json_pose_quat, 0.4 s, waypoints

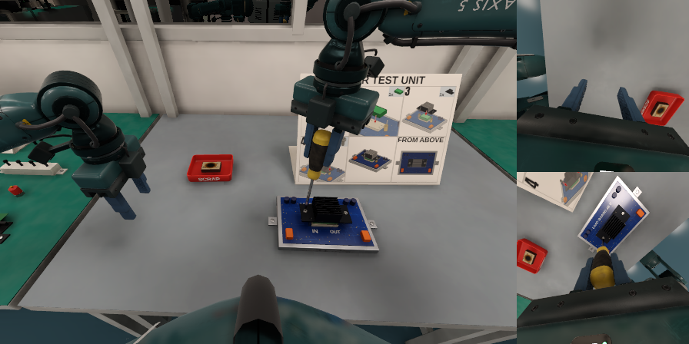R 410 -109 1015, -1 0 -100, -64 -77 1, 29. L 381 245 921, 0 0 -100, 100 -4 0, 56. Base. Head 0 43. Camera 112 0 1249, 73 0 -68, 0 -100 0
{"right": {"position": [0.410, -0.109, 1.015], "rotation": [0.002, 0.940, -0.342, -0.003], "gripper": 0.029}, "left": {"position": [0.381, 0.245, 0.921], "rotation": [0.002, 0.722, 0.692, -0.001], "gripper": 0.056}, "base": [0.000, 0.000, 0.000], "head": [0.000, 0.750]}

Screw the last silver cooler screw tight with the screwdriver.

{"right": {"position": [0.409, -0.107, 1.015], "rotation": [-0.001, 0.992, 0.128, -0.002], "gripper": 0.000}, "left": {"position": [0.381, 0.244, 0.921], "rotation": [0.000, 0.718, 0.696, -0.001]}, "head": [0.006, 0.739]}
